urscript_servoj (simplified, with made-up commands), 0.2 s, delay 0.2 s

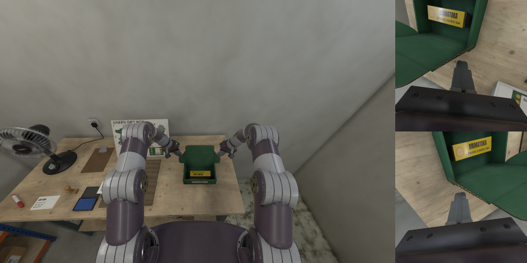R joints 6 50 19 71 40 45 -35, 561 -139 160, 8 45 -89, 1 89 45, 0. L joints 5 52 14 76 43 43 -38, 560 128 161, 9 -46 -88, 2 89 -46, 0. Torso joints 900. Base. Camera 27 1 880, 72 1 -69, 1 -100 0
right: servoj([0.1060, 0.8793, 0.3382, 1.2325, 0.7050, 0.7868, -0.6084])
right: rq_move(255)
left: servoj([0.0865, 0.9130, 0.2395, 1.3285, 0.7520, 0.7510, -0.6680])
left: rq_move(255)
set_torso([0.900])
set_base([0.000, 0.000, 0.0000])

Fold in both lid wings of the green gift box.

right: servoj([0.0575, 0.8639, 0.3497, 1.2492, 0.7252, 0.7600, -0.5925])
left: servoj([0.0349, 0.8866, 0.2591, 1.3589, 0.7893, 0.7096, -0.6528])
set_base([0.000, 0.000, 0.0003])
